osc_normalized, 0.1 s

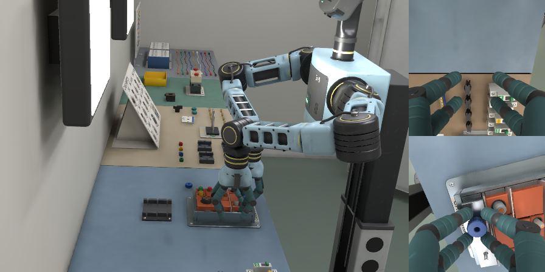R 299 30 955, 0 -1 -100, 97 -22 0, 9, tips 19 -12 131, 19 13 131, -19 12 131, -19 -13 131. L 383 295 1052, 0 0 -100, -100 1 0, 37, tips 19 27 131, 19 -26 131, -19 -27 131, -19 26 131. Base. Camera 567 1490 1722, -8 -93 -36, -100 6 6

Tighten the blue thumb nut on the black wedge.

[0.000, -0.001, 0.003, -0.002, 0.002, 0.310, 0.85, 0.000, 0.000, 0.000, 0.000, 0.000, 0.000, 0.000, 0.000, 0.000, 0.000, 0.000, 0.000, 0.000, 0.000, 0.000, 0.000, 0.000, 0.000, 0.33, 0.000, 0.000, 0.000, 0.000, 0.000, 0.000, 0.000, 0.000, 0.000, 0.000, 0.000, 0.000, 0.000, 0.000, 0.000]
